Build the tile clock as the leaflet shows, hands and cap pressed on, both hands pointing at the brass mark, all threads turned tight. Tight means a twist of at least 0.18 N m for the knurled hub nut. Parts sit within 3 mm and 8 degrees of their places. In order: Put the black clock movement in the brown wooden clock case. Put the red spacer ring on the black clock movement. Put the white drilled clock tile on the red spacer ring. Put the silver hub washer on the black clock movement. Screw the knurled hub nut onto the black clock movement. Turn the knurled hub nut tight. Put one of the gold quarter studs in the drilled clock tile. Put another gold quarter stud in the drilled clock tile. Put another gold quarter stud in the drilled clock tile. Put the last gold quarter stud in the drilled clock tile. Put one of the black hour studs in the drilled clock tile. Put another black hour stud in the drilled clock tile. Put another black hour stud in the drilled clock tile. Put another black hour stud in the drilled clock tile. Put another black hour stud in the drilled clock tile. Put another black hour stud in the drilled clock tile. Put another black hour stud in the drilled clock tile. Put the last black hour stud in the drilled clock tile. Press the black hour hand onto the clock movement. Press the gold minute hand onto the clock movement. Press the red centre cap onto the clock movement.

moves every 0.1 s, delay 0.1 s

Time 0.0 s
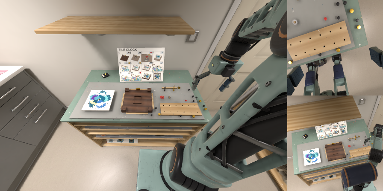C549 R585597345500600501600500495138e541502272

hold
B500501500
B500503500
B500507501
B500511501
B500514501
B500517501
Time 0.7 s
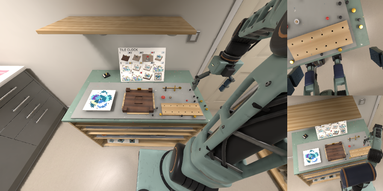C549 R585597345500600501600500495138e541503273

B500520502
B501524502
B501526503
B500529503
B500531503
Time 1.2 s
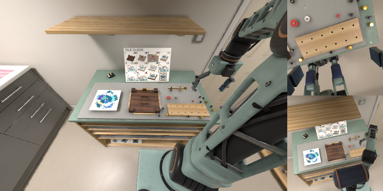C549 R585597345500600501600500495138e542502272

B500533503
B501534503
B501536503
B500537503
B500538503
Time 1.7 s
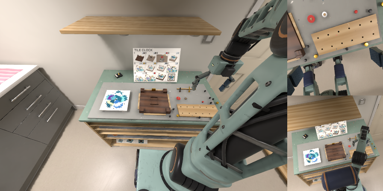C549 R585597345500600501600500495138e541502272

B500538503
B501539504
B501539504
B500538504
B500537503
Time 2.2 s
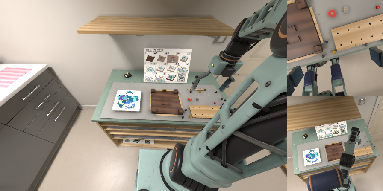C549 R585597345500600501600500495138e542502272

B500536503
B500535503
B500534503
B501531503
B501529503
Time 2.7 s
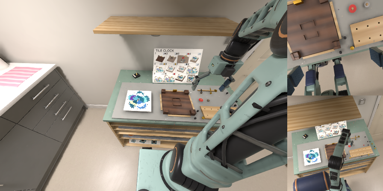C549 R585597345500600501600500495138e540502273

B500526502
B500524502
B500521502
B500518502
B500515501
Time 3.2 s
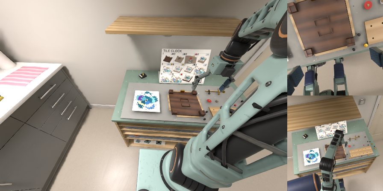C549 R585597345500600501600500495138e541502273

B501512501
B501508501
B500505500
hold
hold
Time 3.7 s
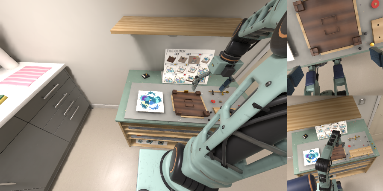C549 R585597345500600501600500495138e542502272

hold
hold
hold
R495504506501500500460
R489509515502499500460
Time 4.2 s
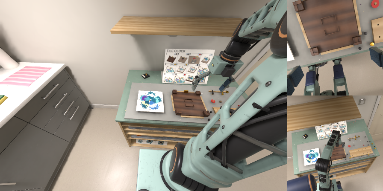C549 R585597345500600501600500495138e541502273

R479517528503499500460
R470523539504498500460
R465527546505498500460
R463528550506498500460
R462528551507498500460
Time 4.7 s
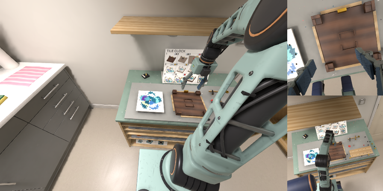C549 R571609364500600507600501497083e542505281

R461528551507497500460
R461526552507497500500
R461524552507498500500
R460523553508498500500
R459522554508497500500
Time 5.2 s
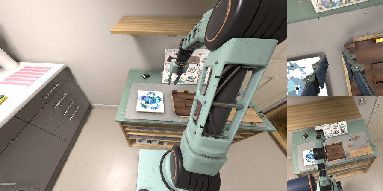C549 R549623392499598518600500502036e540512300

R460519554507497500500
R460517554508498500500
R459515555508498500500
R459512556508497501500
R459510556508497501500
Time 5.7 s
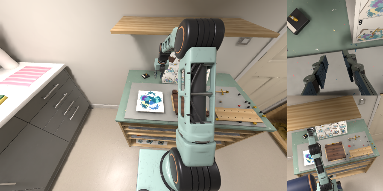C549 R526633421498596529600500507036e532526320

R459509556508498501500
R460508553507498500500
R465507548507498500500
R475504536506498500500
R485502523505499501500
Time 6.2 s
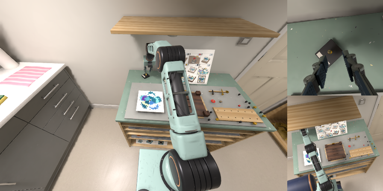C549 R507637446496592538599500511036e522548335

R493500511
R498500504
hold
hold
hold
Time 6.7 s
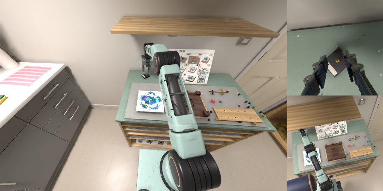C549 R502638452495591542599500511036e520554338

hold
R501499501
hold
hold
hold
R500505499
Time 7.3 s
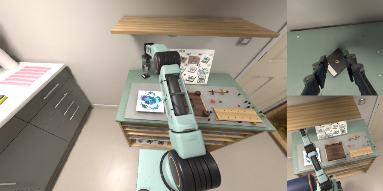C549 R503638452495591542599500511036e520554338

R500511499
R500518499500500499500
R500521499
R500518500
R500513500
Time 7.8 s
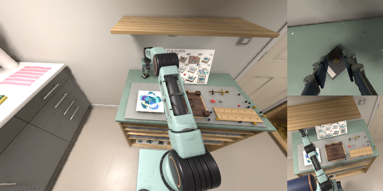C549 R503646452496591542599500511036e520556339

R500507500
hold
hold
R500500500500499500464
R500500500
hold
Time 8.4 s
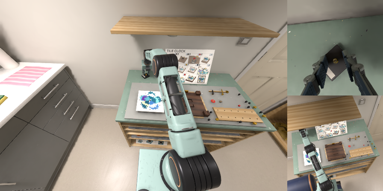C549 R503648452495591542599499512034e520558340

hold
hold
hold
hold
hold
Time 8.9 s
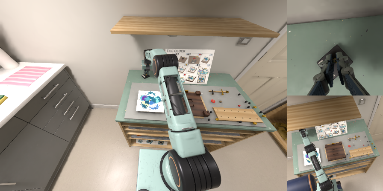C549 R503648452495591542599500512008e520558340

hold
hold
R501492499
R504484496499499500500
R513473486499496500500
R522469476499493500500
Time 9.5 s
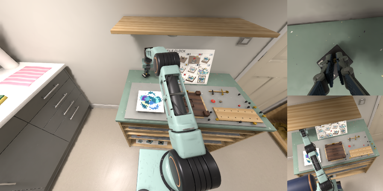C549 R503645451495591542599499513008e520555339

R532472465499490501500
R539482458498488500500
R543491454497486500500
R543497453497486500500
R544500452497485500500
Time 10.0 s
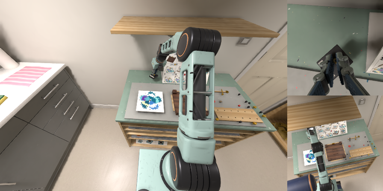C549 R521633432488591539595499531008e537532326

R544500452497485500500
R544500452497486500500
R544501452497486500500
R544501452498485500500
R544501452498485500500
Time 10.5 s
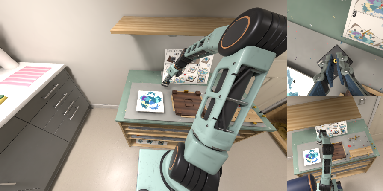C549 R548633404479593531582500557008e558522310

R544500453498486500500
R544500454497486499500
R544500453497486499500
R543500453498486500500
R540501457498487500500
